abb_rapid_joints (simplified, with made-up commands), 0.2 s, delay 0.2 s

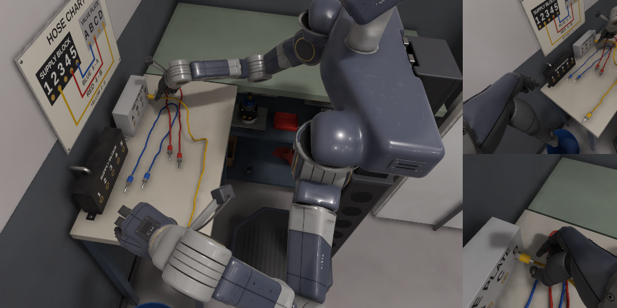R joints 39 45 -68 84 3 -93 125, 588 -271 55, 47 14 -87, 5 -99 -14, 11, tips 16 28 124, 15 64 125, 6 44 74, -10 40 66, -21 39 58. L joints 84 67 -37 101 99 -104 -7, 377 369 324, 3 -27 -96, -91 40 -14, 96, tips 15 12 123, 21 -106 124, 4 -106 125, -13 -107 122, -28 -104 102. Torso joints 631. Base. Camera 236 620 909, 4 -61 -79, -99 -13 5
T_ROB_R: MoveAbsJ [38.6,44.5,-68.0,84.5,3.1,-93.3,125.2], v10, fine, tool0;
T_ROB_R: g_MoveTo 10.9;
T_ROB_R: Set_thumb [15.8,28.1,124.2];
T_ROB_R: Set_index [15.1,64.2,125.2];
T_ROB_R: Set_middle [6.1,43.8,74.1];
T_ROB_R: Set_ring [-10.0,40.0,66.0];
T_ROB_R: Set_little [-21.3,39.3,58.2];
T_ROB_L: MoveAbsJ [83.9,67.3,-36.7,100.6,98.8,-103.8,-7.5], v10, fine, tool0;
T_ROB_L: g_MoveTo 96.0;
T_ROB_L: Set_thumb [15.1,12.0,123.1];
T_ROB_L: Set_index [21.1,-105.7,124.2];
T_ROB_L: Set_middle [4.0,-106.2,125.3];
T_ROB_L: Set_ring [-12.5,-106.9,121.5];
T_ROB_L: Set_little [-28.1,-104.4,102.2];
Set_torso [631.1];
Set_base [0.0,0.0,0.0];

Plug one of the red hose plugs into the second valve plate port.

T_ROB_R: MoveAbsJ [40.3,45.6,-66.8,91.5,4.4,-98.3,121.2], v150, fine, tool0;
T_ROB_R: g_MoveTo 9.4;
T_ROB_R: Set_thumb [15.6,29.0,124.2];
T_ROB_R: Set_index [15.6,63.4,125.2];
T_ROB_R: Set_middle [6.0,43.8,74.1];
T_ROB_R: Set_ring [-10.1,40.0,66.0];
T_ROB_R: Set_little [-21.3,39.3,59.0];
Set_base [-0.2,0.1,0.0];
